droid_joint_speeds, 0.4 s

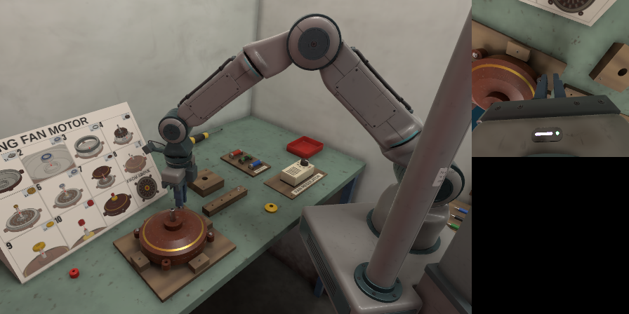R joints -67 43 5 90 -4 48 7, 250 536 61, -1 -1 -100, 91 -41 -1, 12. Torso joints 514. Camera -415 516 590, 85 -16 -51, -16 -99 5

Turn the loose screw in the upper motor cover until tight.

[-0.01, -0.08, 0.00, 0.15, 0.00, -0.07, 0.02, 0.89, 0.000]
